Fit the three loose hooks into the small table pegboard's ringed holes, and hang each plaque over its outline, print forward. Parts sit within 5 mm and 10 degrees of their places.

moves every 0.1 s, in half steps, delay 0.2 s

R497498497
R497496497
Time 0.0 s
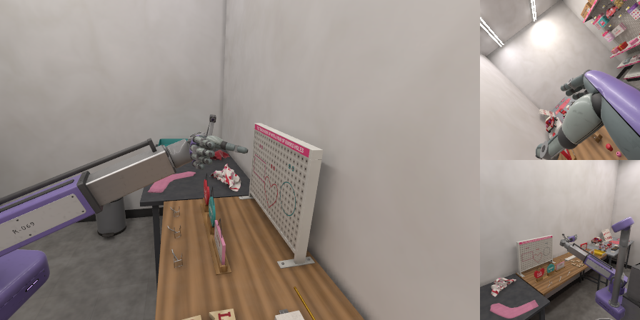C517 R494534377580496440440480422093t515490622i521603619m504605623r487605619l472601598e449554418

R497488497e501492499
R500478497e501480501
R500468497e501468499
R499460499e500460500
R497452497e500454500
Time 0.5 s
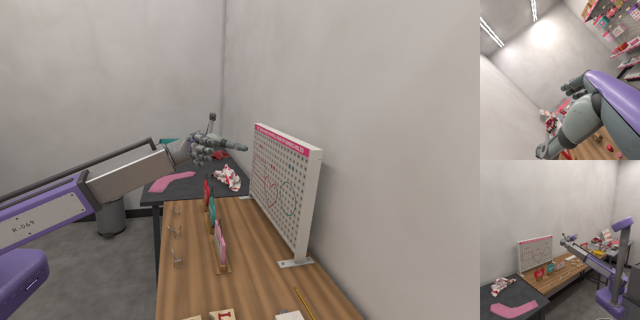C517 R494531377580496440440480422093t515490622i521603619m504605623r487605619l472601598e449550418

R497444497e500446500
R497440497e500442500
R497442497e500444500
R499448499e500450503
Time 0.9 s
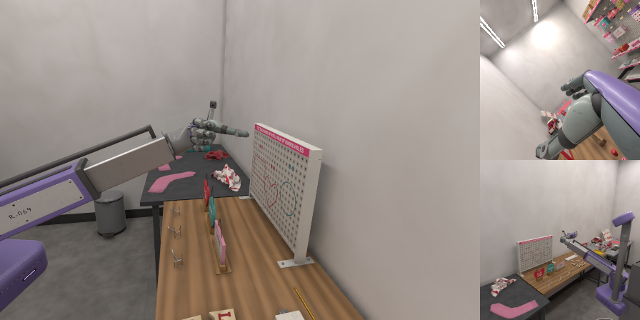C517 R494521377580496440440480422093t515490622i521603619m504605623r487605619l472601598e449539418

R500452497e501454501
R499450496e500452500
R499448496e500450500
R497450497e500452500
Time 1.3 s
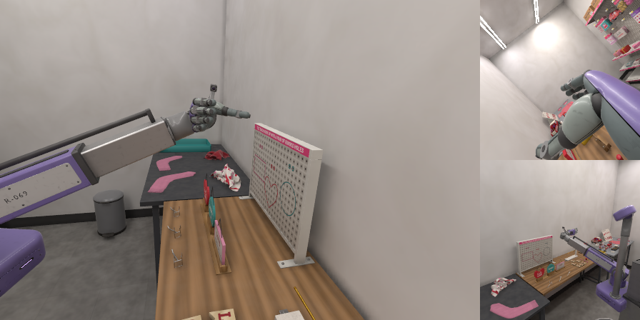C517 R494510377580496440440480422093t515490622i521603619m504605623r487605619l472601598e449529418

R497450497e500452500
R497452497e500454500
R499452496e500452500
R497450497e500452500
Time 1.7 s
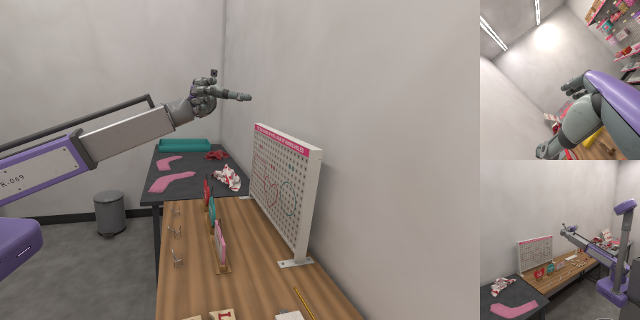C517 R494500377580496440440480422093t515490622i521603619m504605623r487605619l472601598e449519418

R497448497e500450500
R497450497e500452500
R499452496e500454500
R499454496e500456500
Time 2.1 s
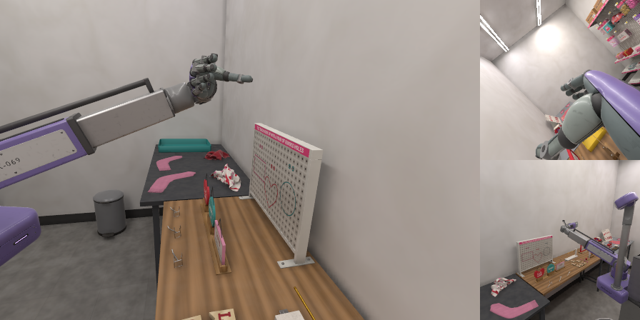C517 R494490377580496440440480422093t515490622i521603619m504605623r487605619l472601598e449509418

R499456496e500458500
R499458499e501460501
R497456497e500456500
R497458497e500458500
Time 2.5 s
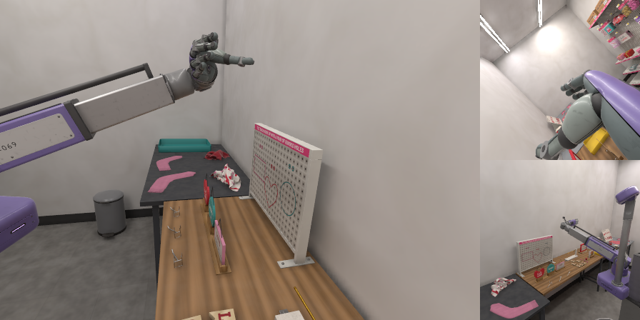C517 R494481377580496440440480422093t515490622i521603619m504605623r487605619l472601598e449500418

R499462496e500462500
R497472497
R497484497e500486500
hold
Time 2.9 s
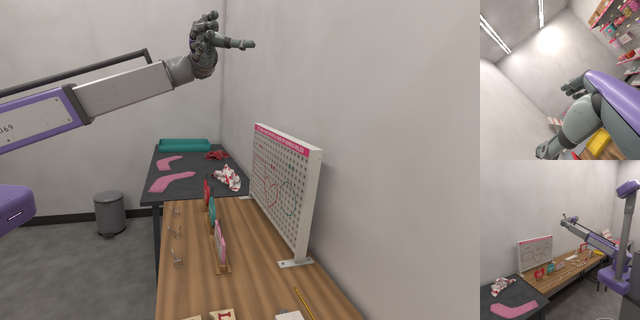C517 R494474377580496440440480422093t515490622i521603619m504605623r487605619l472601598e449494418

hold
hold
hold
R499496496
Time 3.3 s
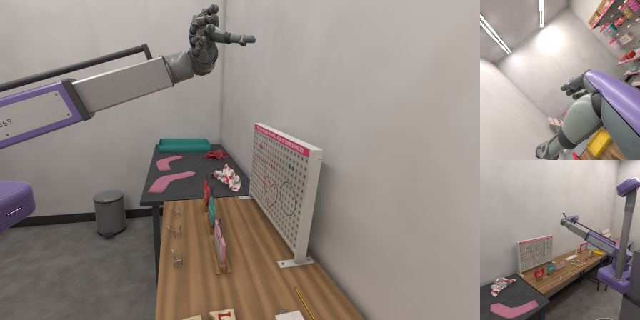C517 R494473377580496440440480422093t515490622i521603619m504605623r487605619l472601598e449492418

R499490496499500499500
R499480496493498496500
R499466496483494492500
R499450496475490489500
R499434499467488484500
